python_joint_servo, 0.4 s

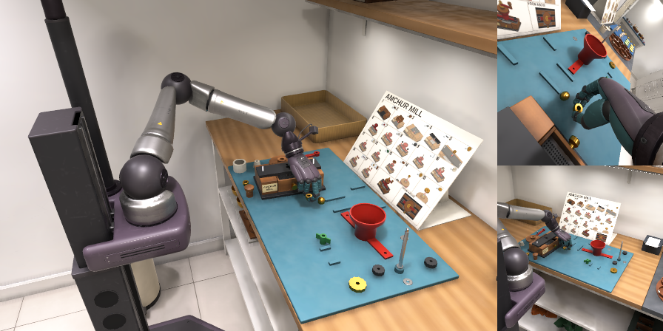R joints -65 70 -74 99 37 50 64, 539 37 46, 0 0 -100, 27 -96 0, 13, tips 16 32 124, 24 59 125, 6 61 125, -9 41 57, -21 41 52. Torso joints 688. Base. Camera 113 -862 748, 22 83 -51, 96 -28 -5
arm.servo_j([-1.132, 1.222, -1.288, 1.729, 0.654, 0.865, 1.110])
arm.gripper.move(0.013)
arm.move_thumb(0.016, 0.032, 0.124)
arm.move_index(0.024, 0.059, 0.125)
arm.move_middle(0.006, 0.061, 0.125)
arm.move_ring(-0.009, 0.041, 0.057)
arm.move_little(-0.021, 0.041, 0.052)
torso.move(0.688)
base.move(0.000, 0.000, 0.000)

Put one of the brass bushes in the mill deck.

arm.servo_j([-1.321, 0.951, -1.296, 1.882, 0.583, 0.591, 0.679])
arm.gripper.move(0.000)
arm.move_thumb(0.016, 0.048, 0.118)
arm.move_index(0.022, 0.052, 0.122)
arm.move_middle(0.006, 0.052, 0.121)
arm.move_ring(-0.010, 0.043, 0.056)
arm.move_little(-0.021, 0.042, 0.051)
